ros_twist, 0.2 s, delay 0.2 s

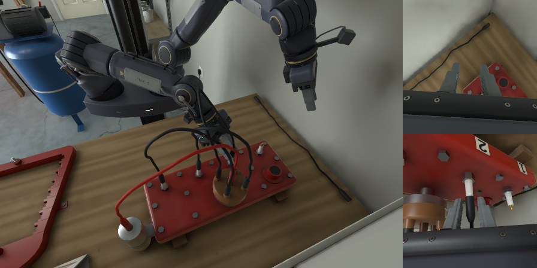R 543 353 134, 40 50 -76, -78 63 0, 25. L 505 565 280, 24 44 -86, 87 -49 0, 34. Base. Camera 884 230 628, -65 7 -76, 11 99 -1

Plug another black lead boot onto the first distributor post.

right_twist: {linear: {x: -0.143, y: -0.082, z: 0.083}, angular: {x: 0.06, y: -0.05, z: -0.04}}
right_gripper: {position: 0.034}
left_twist: {linear: {x: 0.151, y: 0.120, z: -0.096}, angular: {x: 0.21, y: -0.10, z: -0.37}}
left_gripper: {position: 0.038}
cmd_vel: {linear: {x: 0.000, y: 0.000}, angular: {z: 0.00}}
